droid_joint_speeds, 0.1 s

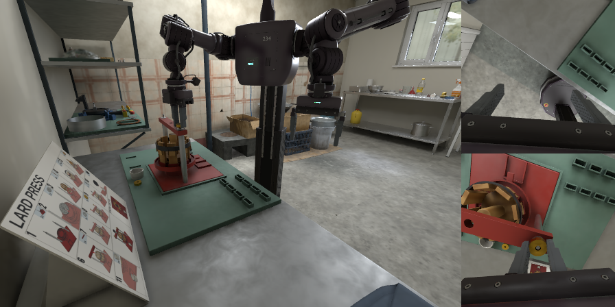R joints 103 21 -113 75 -75 16 152, 569 -124 272, 0 0 -100, 14 99 0, 27. L joints 112 53 -124 93 -73 12 128, 505 331 265, 0 0 -100, 0 -100 0, 110. Torso joints 862. Base. Camera 1144 410 451, -81 -45 -36, -49 87 0

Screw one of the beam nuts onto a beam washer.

[0.00, 0.00, 0.01, 0.01, -0.01, -0.01, 0.05, 0.67, 0.00, 0.00, 0.00, 0.00, 0.00, 0.00, 0.00, 0.00, 0.000, 0.000, 0.000, 0.00]
